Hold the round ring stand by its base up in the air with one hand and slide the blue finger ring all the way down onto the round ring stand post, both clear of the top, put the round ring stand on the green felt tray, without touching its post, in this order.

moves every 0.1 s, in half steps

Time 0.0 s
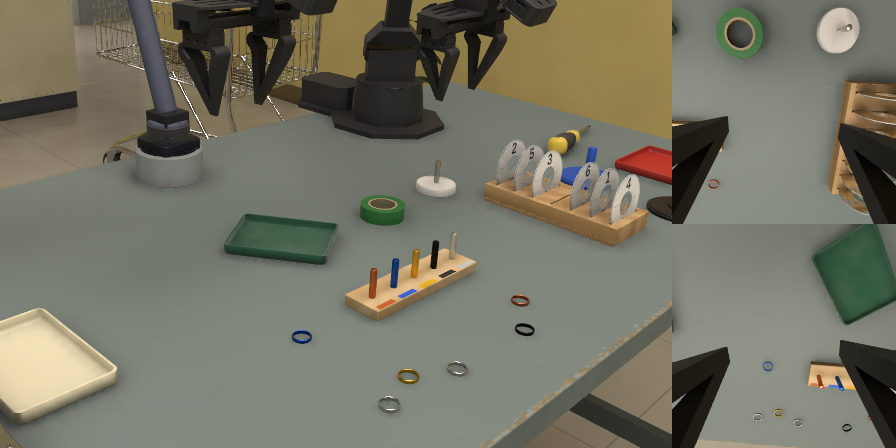C526 R473566452499600500564501577066 L537572501500600502564499576066

R500486500501500496500 L500484500494500500500
R504498493500498494500 L500490503499504501500
R510514482499492493495 L501502510503508503500
R523536464496486490500 L501510518508516503500
R535554447495478486491 L501520527514524506500
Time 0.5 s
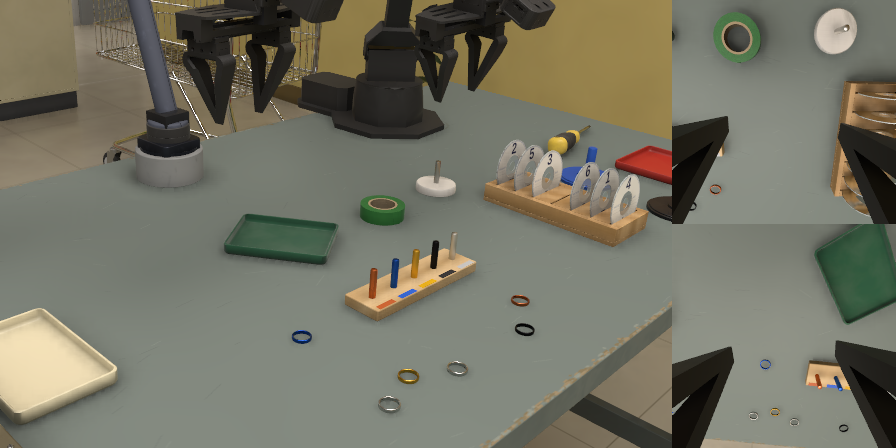C526 R474568451501600499561500580061 L537573502499600503568498574066

R548572431493472481500 L501526533518530507500
R555588422492468480491 L499530537521534510500
R559596415490464479500 L501532541522536509500
R561600413490464479492 L499534542522538509500
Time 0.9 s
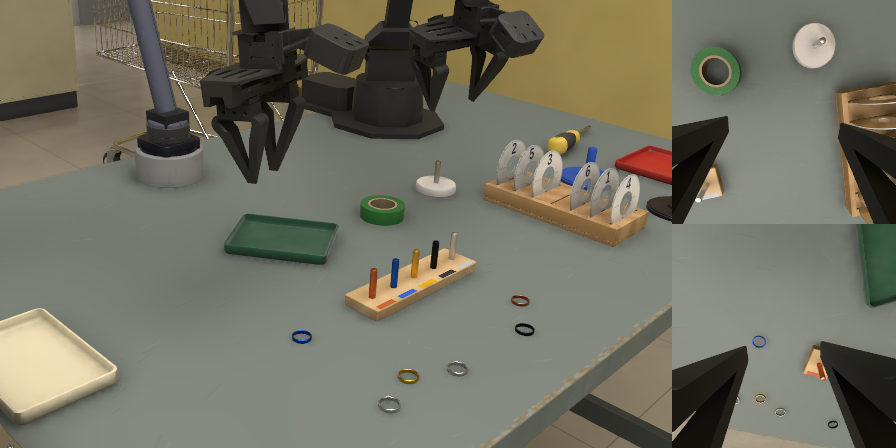C526 R482582439510599496545499589044 L537578507497599515581494558066

R557600417492464477500 L499534542524540507500
R554598423492466477500 L498532541524540507500
R543586441495470480500 L498530541524540507500
R529570464496478484500 L498530541525540509500
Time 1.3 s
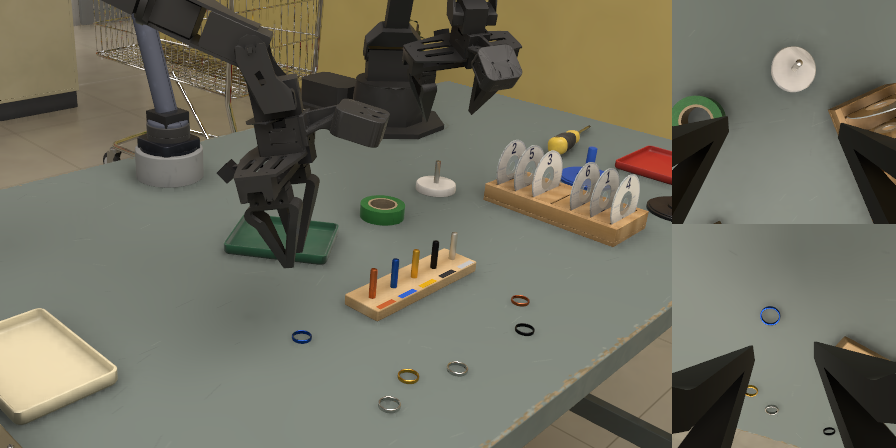C526 R491599427522597495525499597036 L537584514497596529592492537066

R517552483497484489500 L499532540525540509500
R509534494497490491500 L502534540524540507500
R504520499 L501536538524540507500
L501536538524540507500
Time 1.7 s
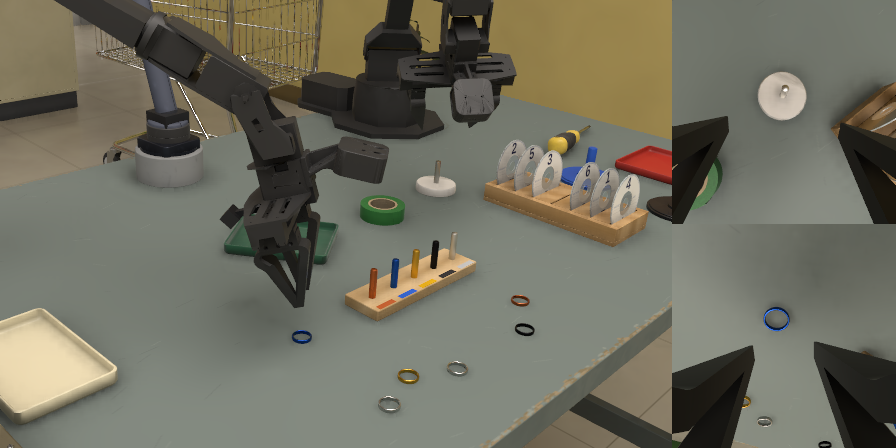C526 R492606425527596496518500598036 L537590520500591542599494514066

L501538533524540507500
L500538525523538506500
L500534517520532506500
L500528511515524505500
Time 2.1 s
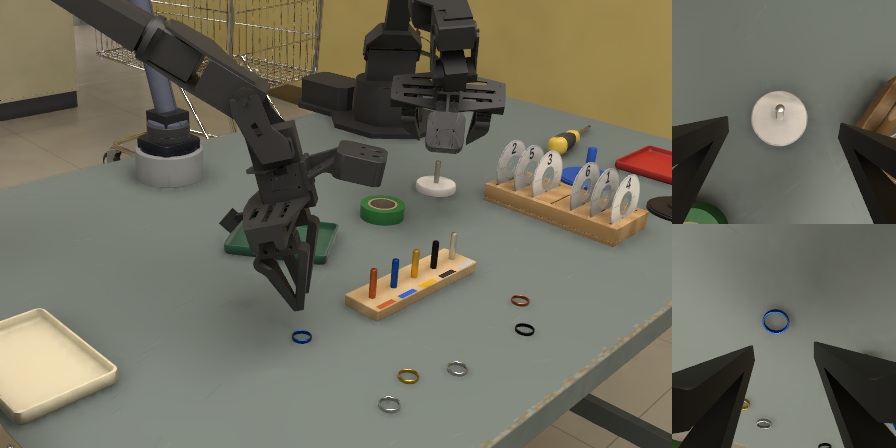C526 R492607425527596496517499598036 L537597524506585553600498491066

L501518504511518503500
L501508499504512501500
L501500496
hold
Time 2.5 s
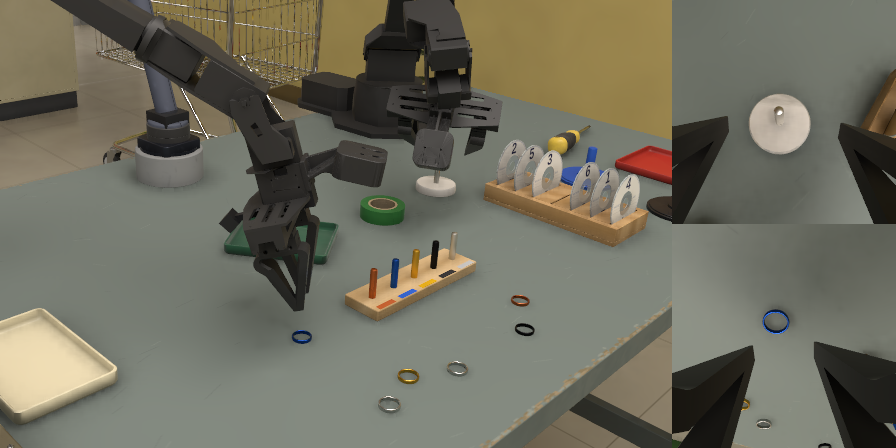C526 R492607425527596496517499598036 L537600525509582556599501483066

hold
L500496494
R503504497500498497500 L500506497
R503514494503498497500 L499522499
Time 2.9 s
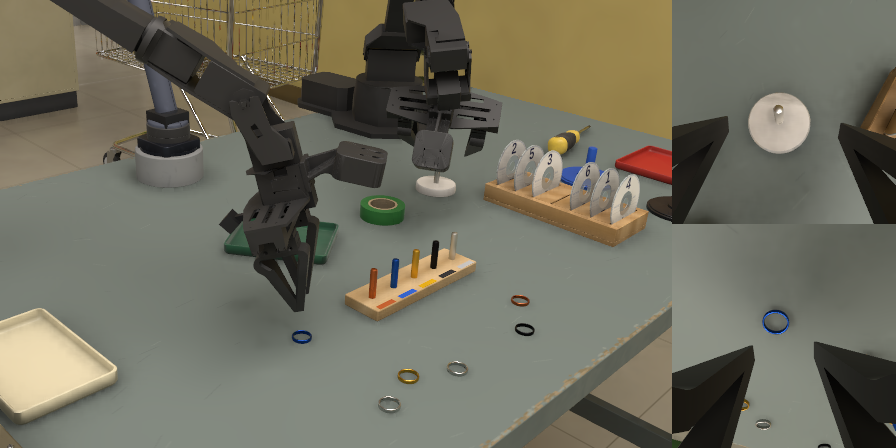C526 R492608425527596496517499599036 L537601525509582556599501483066

R504528490506500497500 L496542501496502499500
R504536487509502497500 L494558503494502497500
R504536487 L494566506493502496500
R504528490 L496562507492500494500
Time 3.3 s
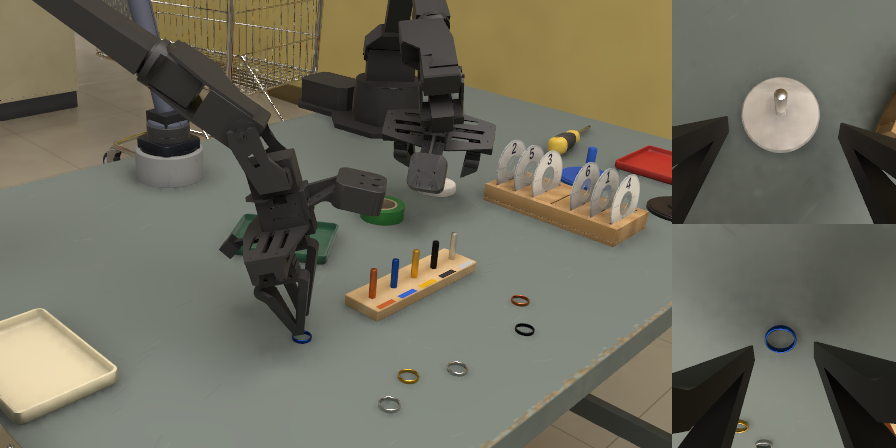C526 R493614423527596499517496598036 L536611526511583554598499483066

R504518496503500497500 L500540511490500496500
R504510499 L505516514490500498500
R503504500 L508500517
L508488514
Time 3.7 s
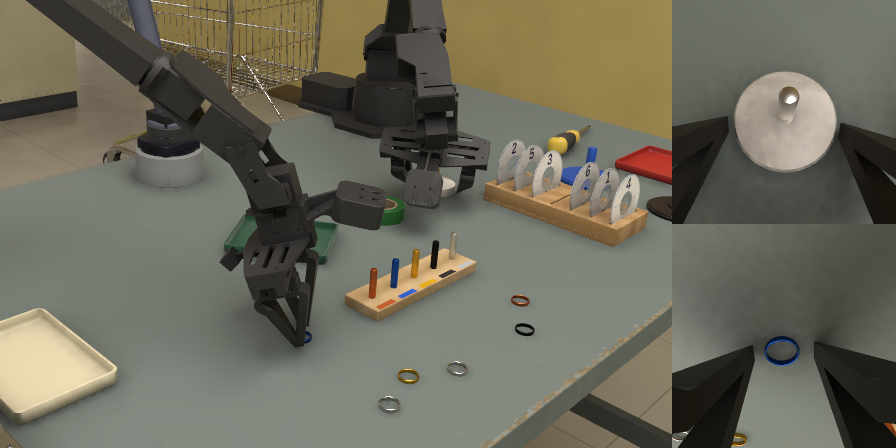C526 R493616423528596500517495598036 L536617529511584553598498483066

hold
L506480500
L504480496
hold
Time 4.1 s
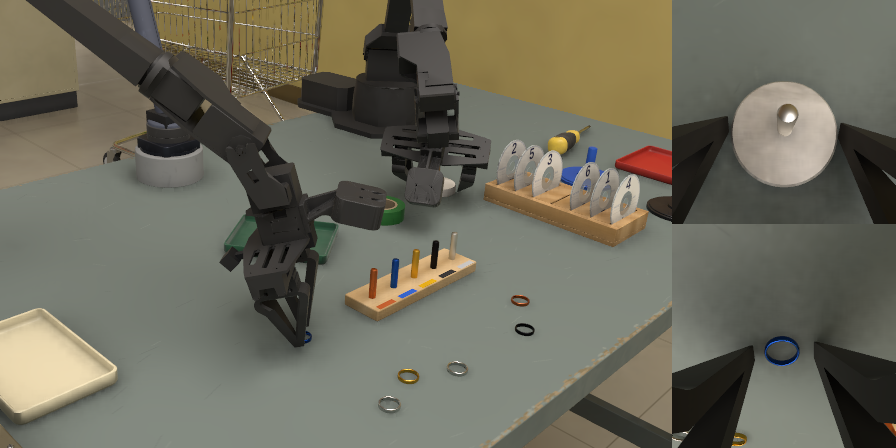C526 R493616423528596500517495598036 L537617530511584553598498483066

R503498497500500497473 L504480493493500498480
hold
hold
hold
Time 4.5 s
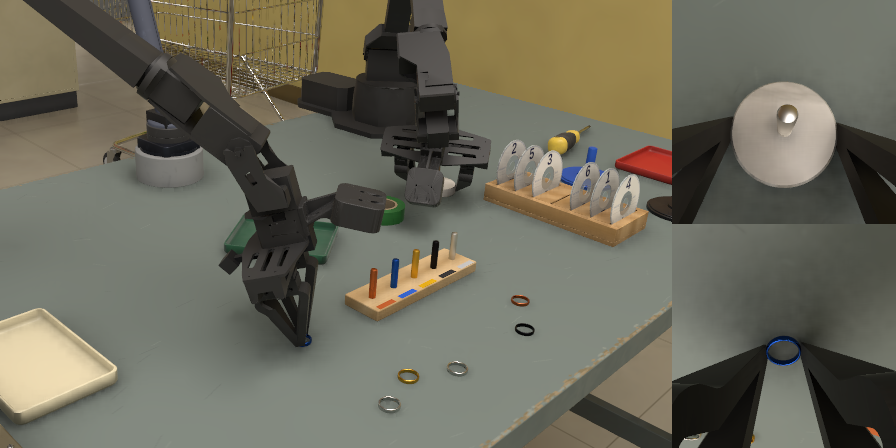C526 R493616422528596500517495598020 L537617530511584553598498483059

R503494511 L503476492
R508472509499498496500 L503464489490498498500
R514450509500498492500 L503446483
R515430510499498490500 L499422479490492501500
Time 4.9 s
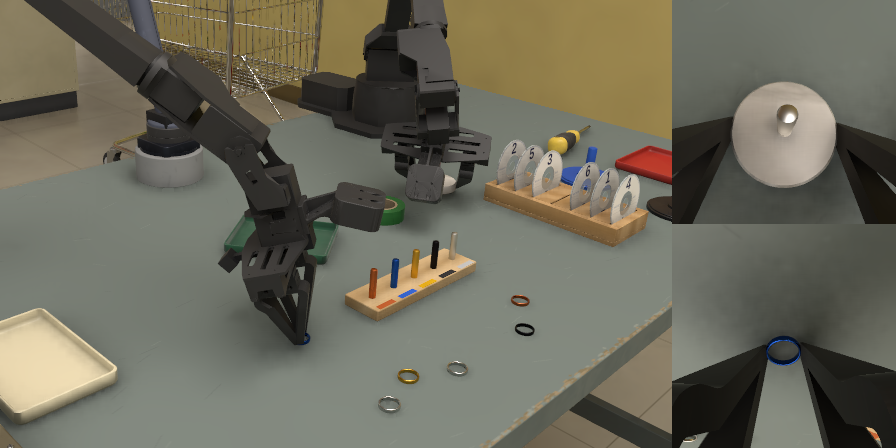C526 R492616423527596500517495598020 L537615530511584553599498483059

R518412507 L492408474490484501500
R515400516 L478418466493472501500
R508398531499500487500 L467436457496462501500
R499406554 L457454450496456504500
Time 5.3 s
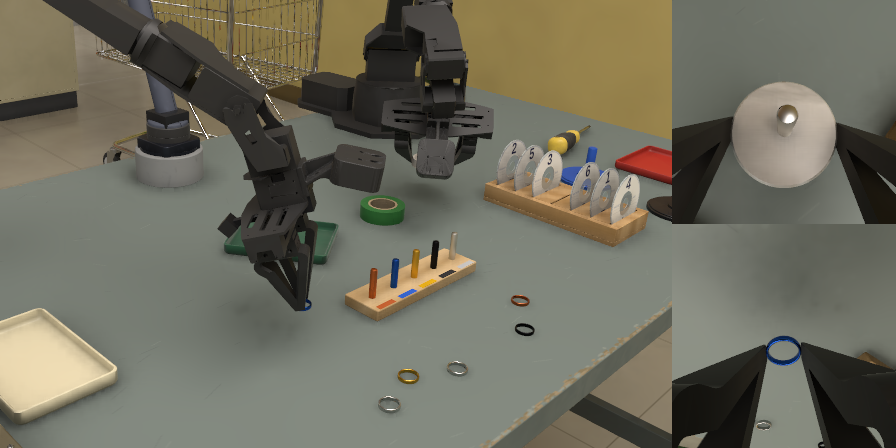C526 R492606425529596500517495598021 L533605526502585553600498499059

R492418575499498487500 L453470448498454507500
R484430587499498487500 L453476448498452507500
R480438592499498487500 L454474447497452506500
R480440592497498486500 L454474447497452506500
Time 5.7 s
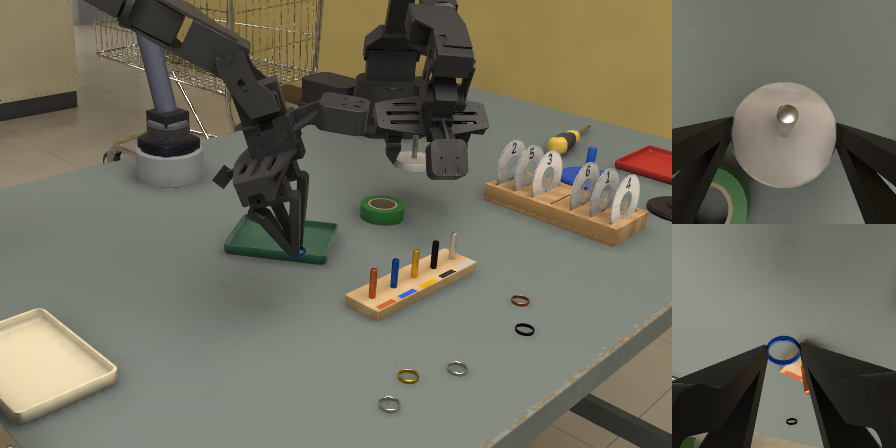C526 R490598439533594500517494598020 L526603518486585551596500527059

R482440590497498486500 L454474444497454506500
R483440589497498486500 L454474444496454507500
R484440590497498486500 L456474446494452506500
R486434592499498484500 L456474446494452506500
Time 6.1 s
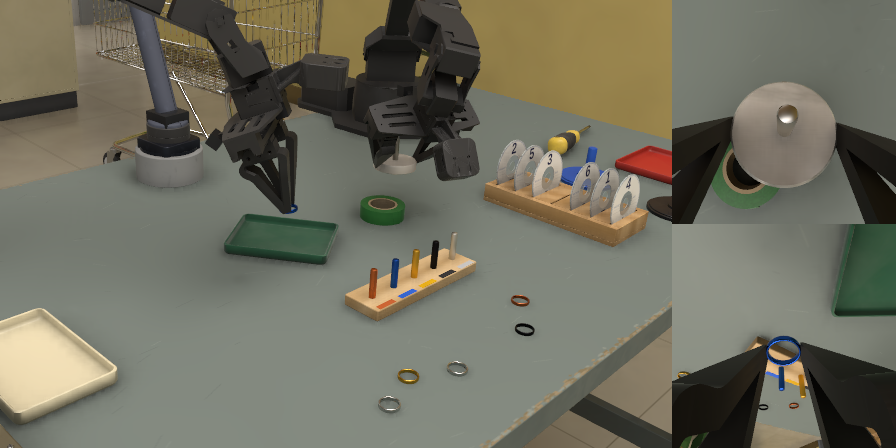C526 R487593453537593498517495598020 L518601511471584546586501552059

R489428592500498483500 L454476444494452506500
R493426593500498483500 L453474443493454507500
R496424593500498483500 L450472443493454507500
R494424595500498483500 L450470443493454507500
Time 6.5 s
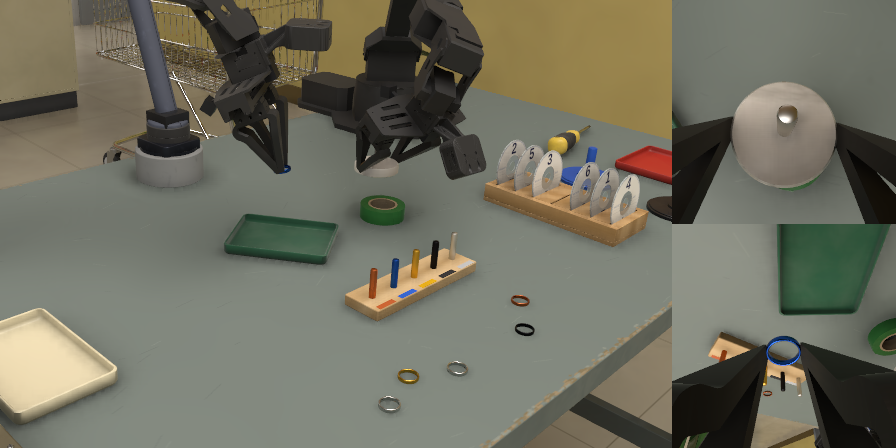C526 R484587468541591497517495598020 L512599503458584536568503573059

R491426595500498483500 L449470444494454506500
R493436593499500484500 L449472444494454506500
R499448588499500487500 L449472441493454507500
R516460571499500490500 L449470441493454507500
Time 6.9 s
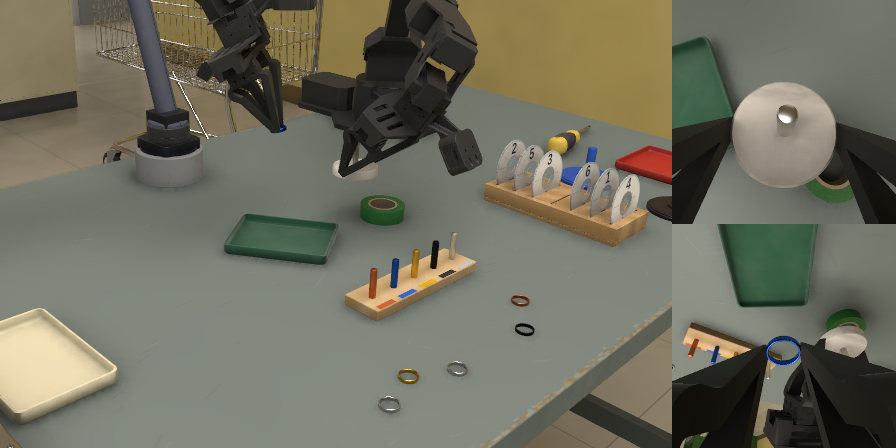C526 R482580483546589496517495598020 L504597495449583523546504589059

R530474549499498493500 L450468440491454506500
R541478525 L454470444493458504500
R542480506 L458470448493466504500
R537482498 L467470457493474504500
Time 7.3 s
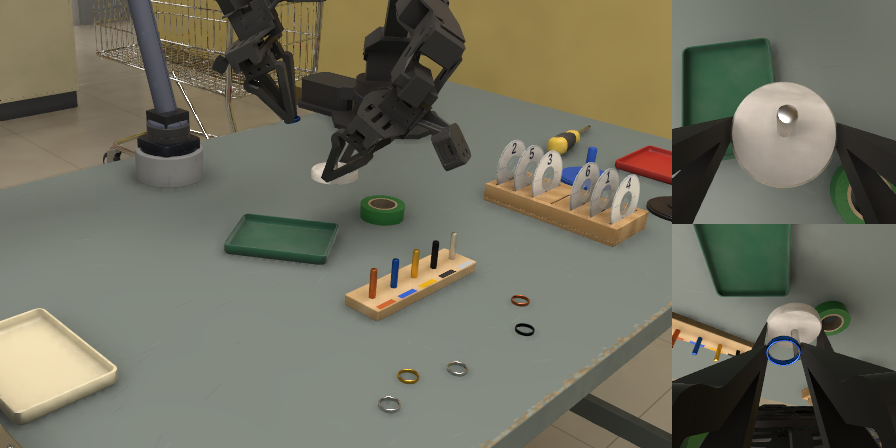C526 R487579487547588496516496599020 L498595488444582511524504597059

R531482495501502496500 L475474466493480504500
L485476476
hold
hold
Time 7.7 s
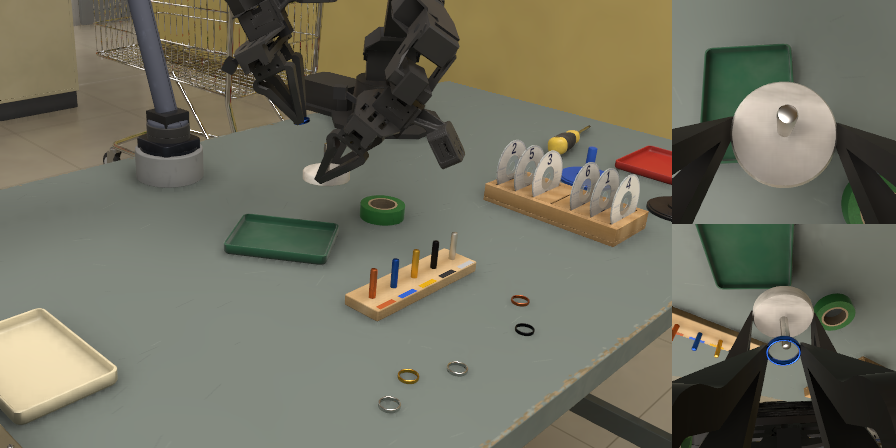C526 R489579486547588495517496599020 L496595485443582506518505598059

hold
R513486502
R520490500
R533496499501500499500
R542500498501500501500
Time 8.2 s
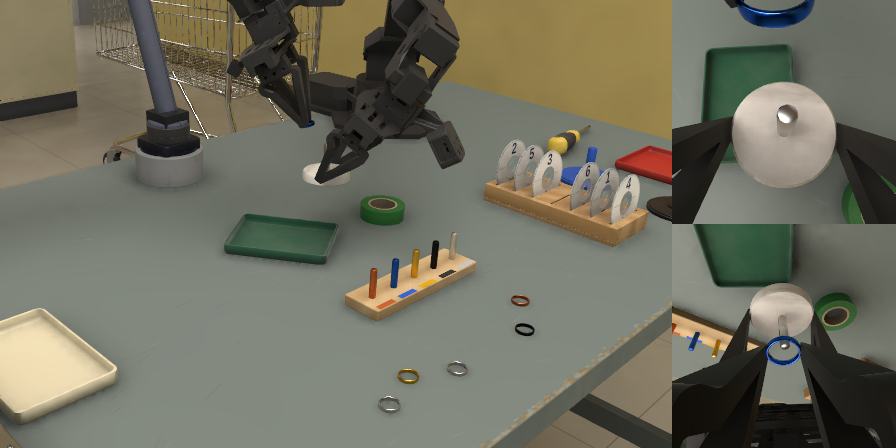C526 R491580486546588495516497599020 L496595485443582506518505598059

R545500495
R541500494501502501500
R534496498
R525492500503500497500
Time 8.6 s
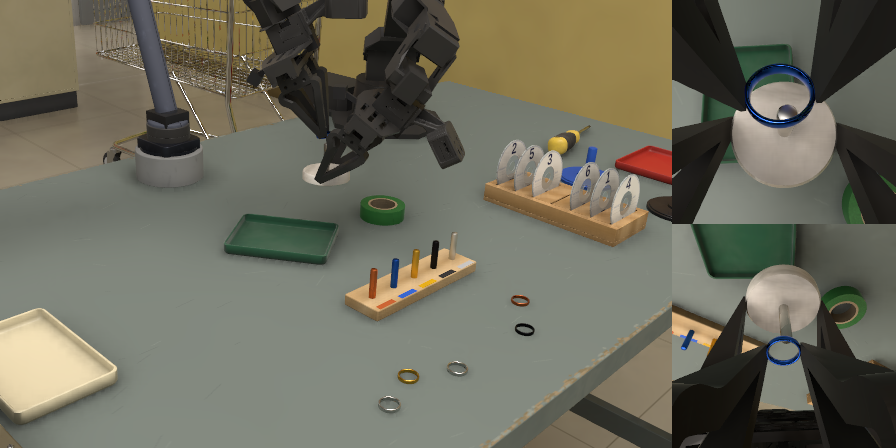C526 R497583485544590494517498599020 L496595485443582506518505598059

hold
hold
hold
R506490506501500496500
R501500507500498497500
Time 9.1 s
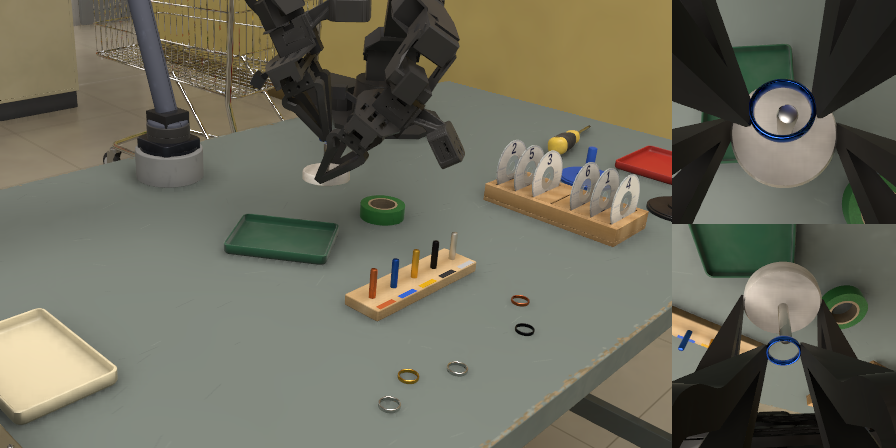C526 R497584485544590495517498599020 L496595485443582506518505598059

R498512507
R498520507
R498526507
R501528504
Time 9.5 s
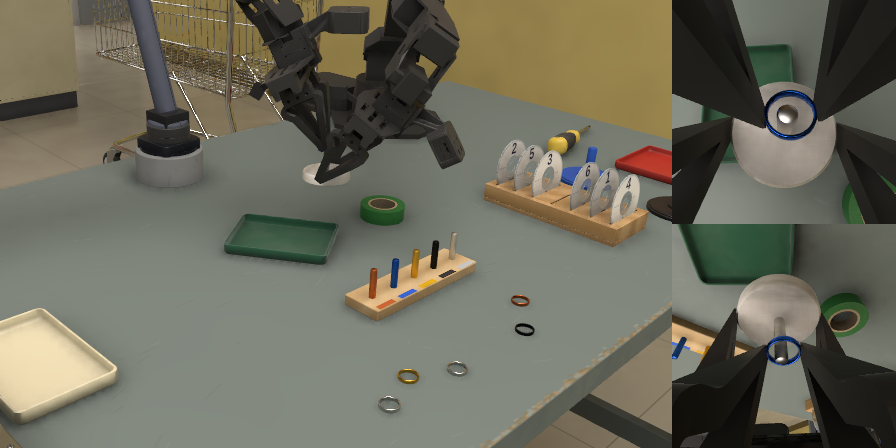C526 R497588486544590495516498599020 L496595485443582506518505598059

R501526504
R503524503
R503516503
R503510503
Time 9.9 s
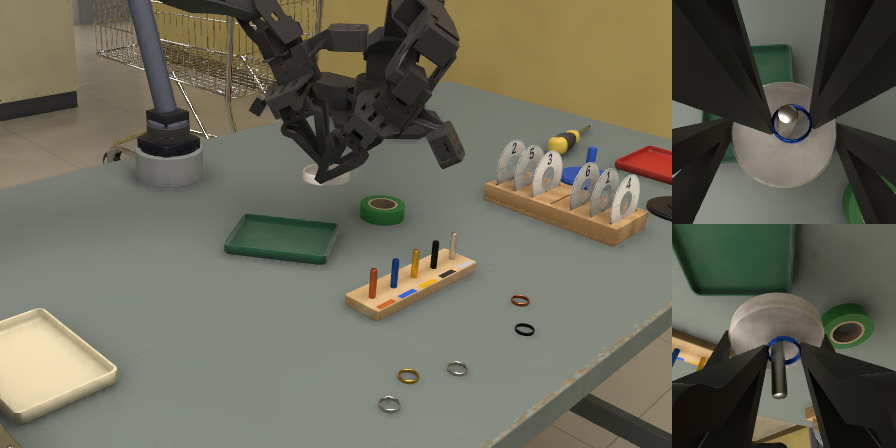C526 R497593486544590495516498599020 L496595485443582506518505598059

R503504503
hold
hold
R501494501500500497513
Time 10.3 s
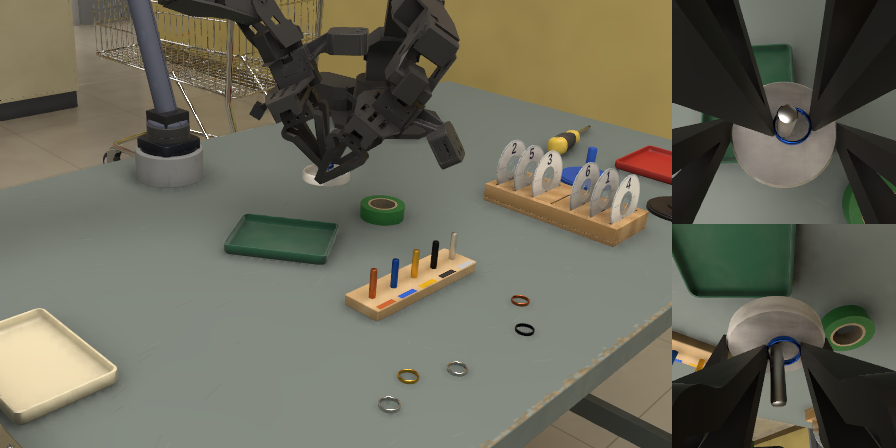C526 R497594486544590495516498599022 L496595485443582506518505598059

hold
hold
R503494500
R500490500
R489472503501500496500
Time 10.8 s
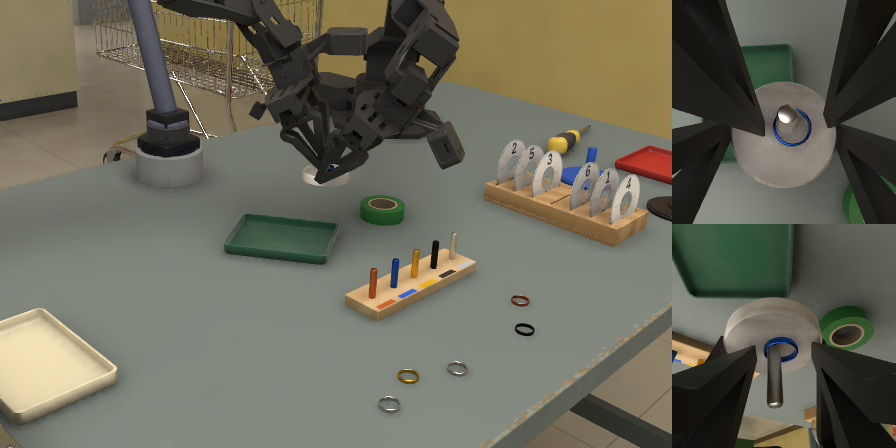C526 R497594486544590495516498599033 L496595485443582506518505598059

R474450505503500494500
R449428508
R428408506
R411410486504500499500
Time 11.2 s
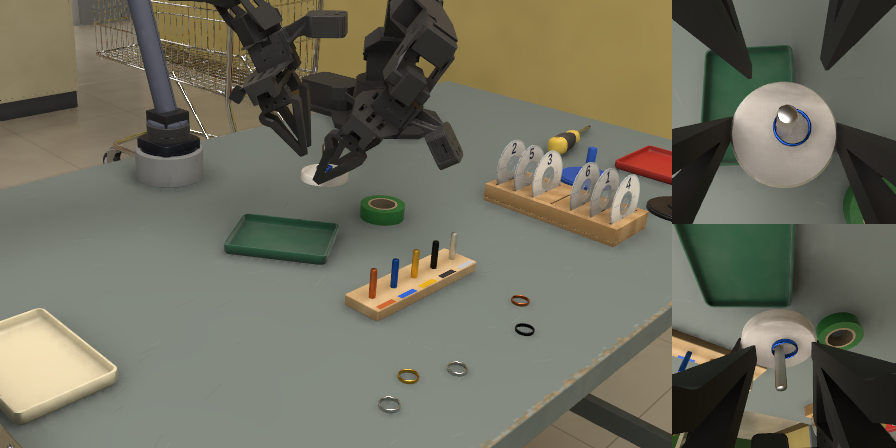C526 R489587487544590495516498599033 L495595485443582507518505598059

R402424459506500503500 L499480490
R399440430507500507500 L490486487
R401452415507502507500 L479496484
R404462409506502509500 L457508475
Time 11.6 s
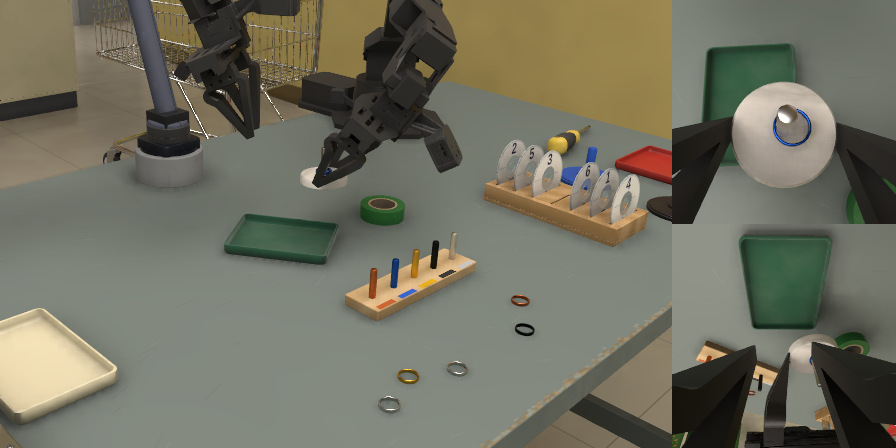C526 R473581477539592496516497599033 L495596485443582506517505598059

R411470414506502509500 L434518469493500504500
R425474428507502507500 L423524466493500504500
R443478447507502504500 L426526469
R465482467504502501500 L447522474493500504500
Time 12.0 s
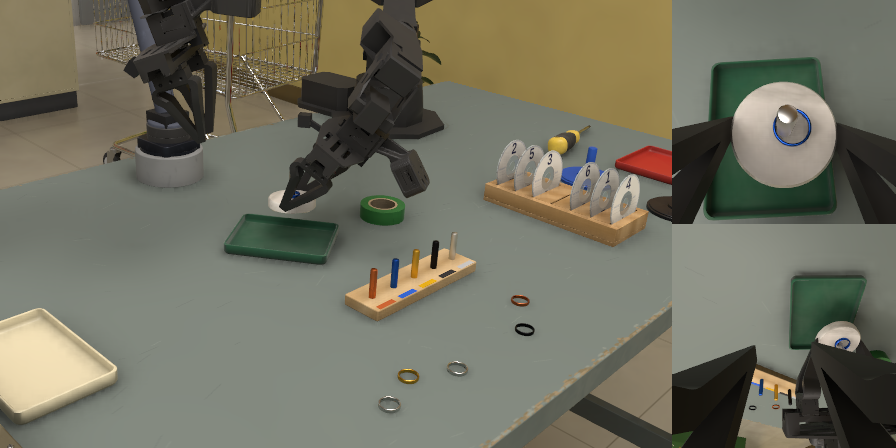C526 R461579466534594498517496598033 L484604481442582506518505598059

L472514480
R492486494 L489500483
hold
hold
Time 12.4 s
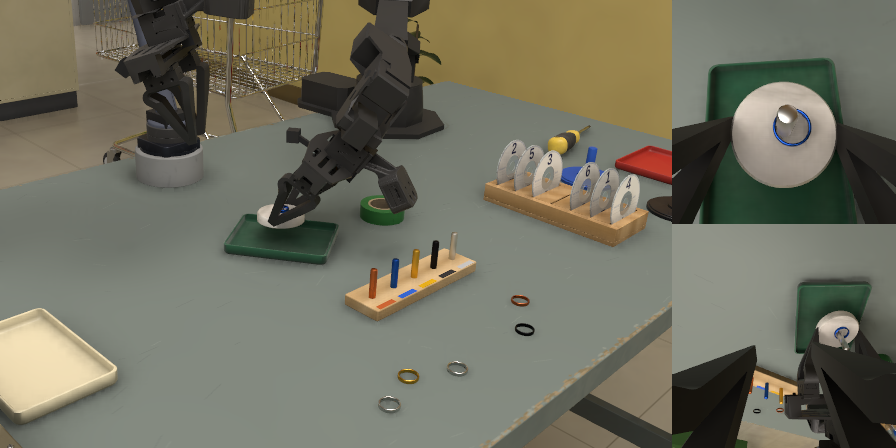C526 R460579465533594498517496598033 L482607480442581506518505598059

R499486499
L499480487
L502492484
R499486499 L505506482
L506518486494496503500
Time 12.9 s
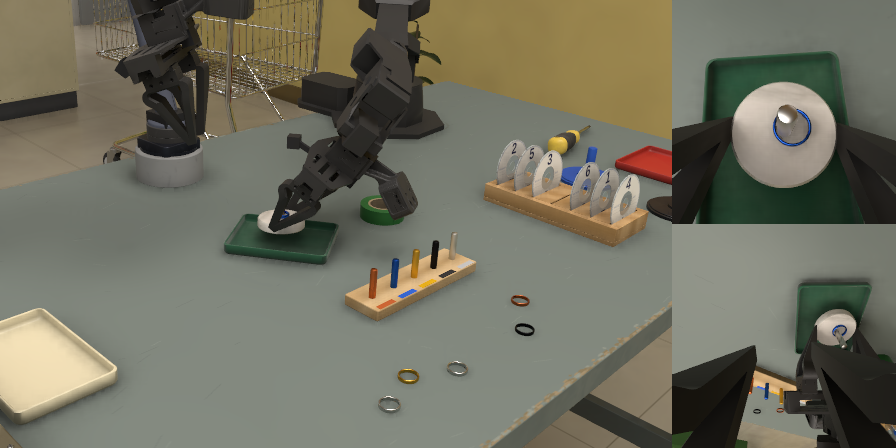C526 R460579465533595498517496598033 L482610480442581506518505598059

L504522493497496503500
L503518497
L499512499
L499504496
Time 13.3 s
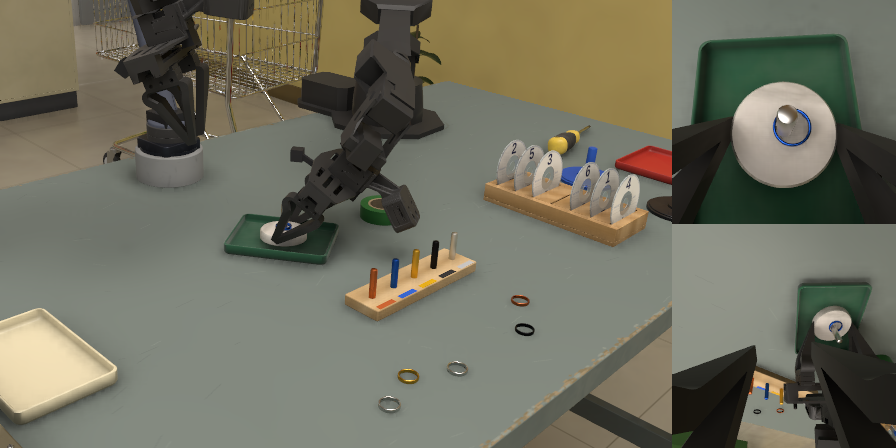C526 R460579465533595498517496598033 L483613479441581505516506599059

hold
hold
hold
L499504499499502499510
hold
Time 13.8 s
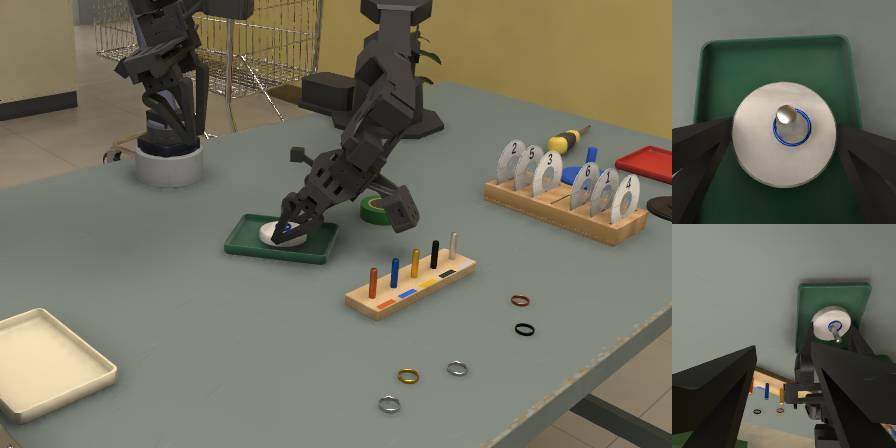C526 R460579465533595498517496598033 L483613479441580505516506599062

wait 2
L497478497496502499500
L496440493492502500500
L504402490489500500500
L520370489
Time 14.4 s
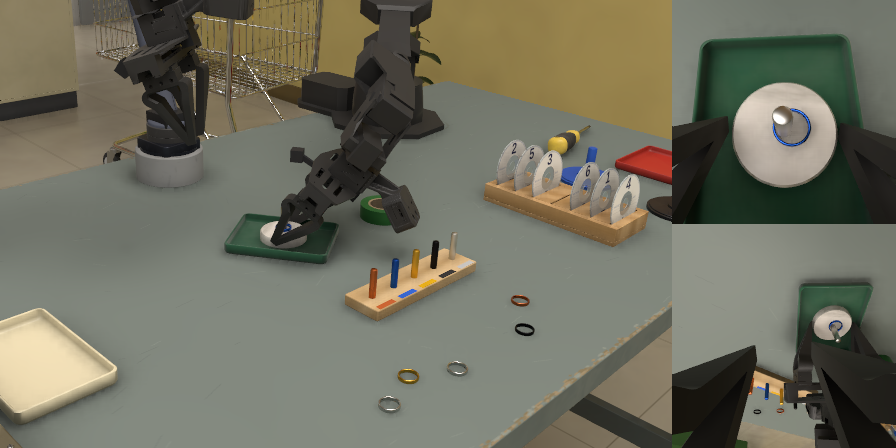C526 R460579465533595498517496598033 L483612480441581506516504599066

L543350484
L570356480
L581384480
L572418483493498498500
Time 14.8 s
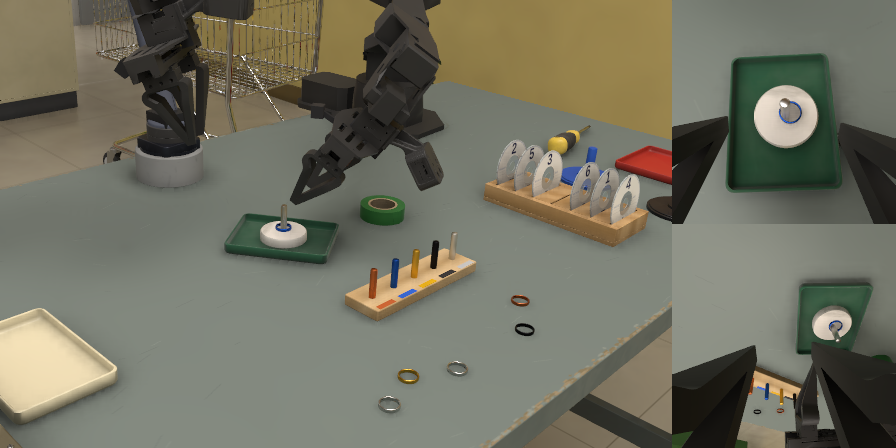C526 R460579465533595498517496598033 L491597478441581504516506599066

L547444488494500500500
L520462492
hold
L499484496497500500500
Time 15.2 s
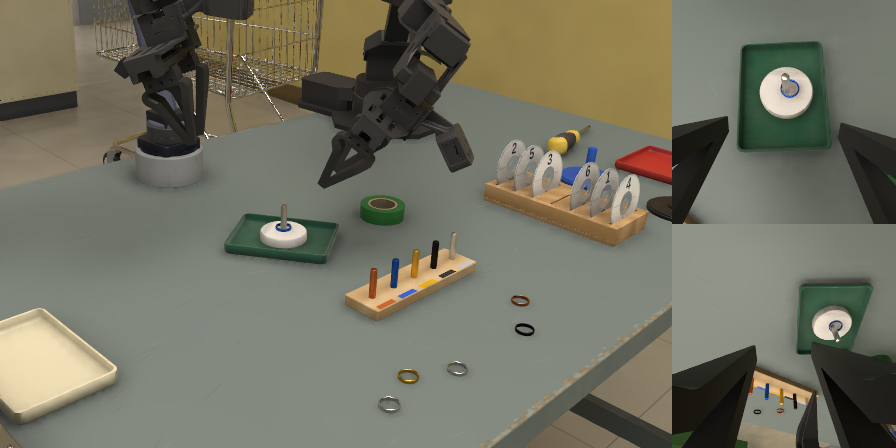C526 R460579465533595498517496598033 L497593477441581504515507599066

hold
hold
hold
hold
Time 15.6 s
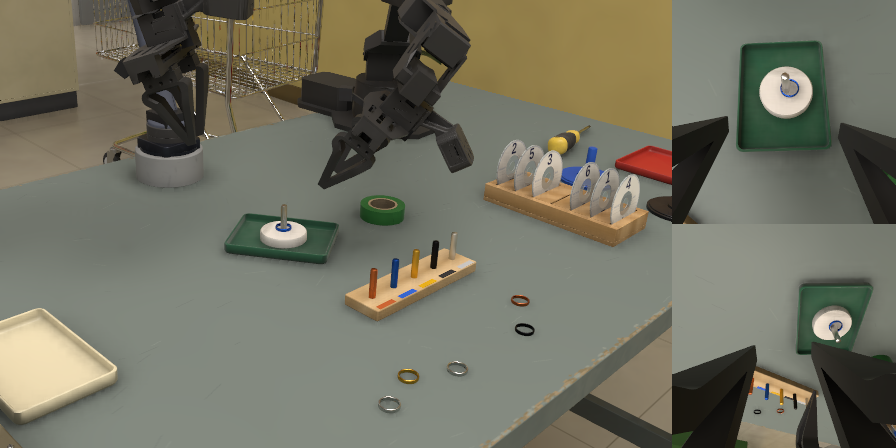C526 R460579465533595498517496598033 L497593477441581504515506599066

hold
hold
hold
hold
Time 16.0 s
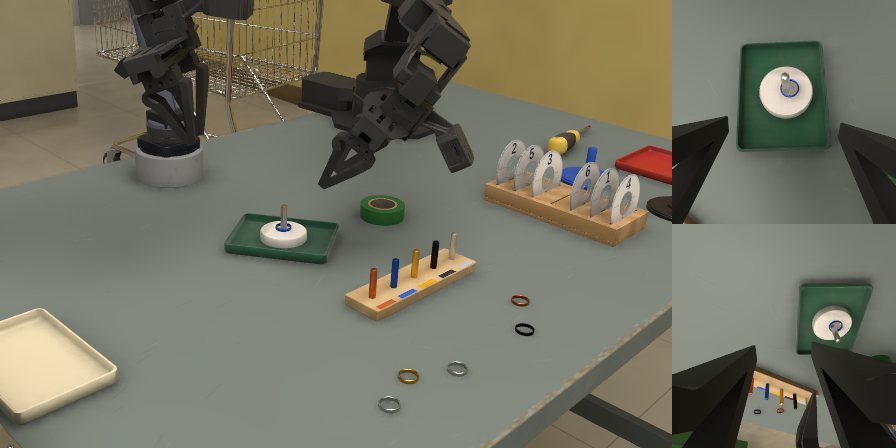C526 R460579465533595498517496598033 L497593477441581504515506599066

done
